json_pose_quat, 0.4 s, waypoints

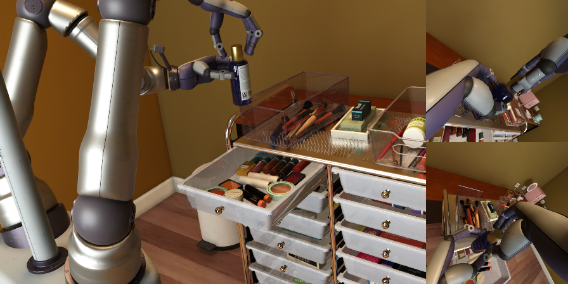R 515 -116 266, 0 1 -100, 79 -62 0, 44, tips 17 21 137, 25 82 138, 6 82 138, -15 82 134. L 517 -108 212, 21 -97 -10, -98 -21 -2, 40, tips 17 -21 137, 25 -78 138, 6 -78 139, -14 -77 133. Camera -350 -949 550, 61 68 -39, 70 -70 -14
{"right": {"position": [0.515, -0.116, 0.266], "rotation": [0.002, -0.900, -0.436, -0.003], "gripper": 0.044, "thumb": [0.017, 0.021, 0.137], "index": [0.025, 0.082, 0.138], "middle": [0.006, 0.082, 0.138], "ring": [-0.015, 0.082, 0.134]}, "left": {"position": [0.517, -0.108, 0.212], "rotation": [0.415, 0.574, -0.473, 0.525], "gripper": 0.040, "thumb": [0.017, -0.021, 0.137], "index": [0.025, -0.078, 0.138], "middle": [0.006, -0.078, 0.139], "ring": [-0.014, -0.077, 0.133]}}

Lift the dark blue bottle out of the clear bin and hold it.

{"right": {"position": [0.515, -0.115, 0.266], "rotation": [-0.002, -0.981, -0.192, -0.003], "middle": [0.005, 0.081, 0.137], "ring": [-0.015, 0.081, 0.134]}, "left": {"position": [0.517, -0.110, 0.213], "rotation": [0.335, 0.634, -0.385, 0.582], "gripper": 0.026, "thumb": [0.024, -0.076, 0.112], "index": [0.023, -0.047, 0.127], "middle": [0.005, -0.058, 0.130], "ring": [-0.014, -0.071, 0.132]}}
